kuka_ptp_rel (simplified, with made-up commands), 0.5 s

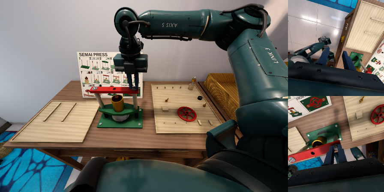R joints 117 36 -99 104 -67 92 96, 421 -127 232, 0 -1 -100, -49 -87 1, 13. L joints 119 65 -81 119 -61 113 -53, 326 271 301, 0 0 -100, 91 -41 0, 42. Torso joints 291. Base. Head -24 42. Camera 106 -34 466, 68 -30 -67, -41 -91 0

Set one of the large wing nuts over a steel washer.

R: PTP_REL {A1 -1.82, A2 8.41, A3 1.90, A4 -0.32, A5 -2.74, A6 4.37, A7 -35.79}
R: GRIP(17.3)
L: PTP_REL {A1 0.01, A2 -0.07, A3 -0.01, A4 -0.05, A5 0.01, A6 0.01, A7 0.03}
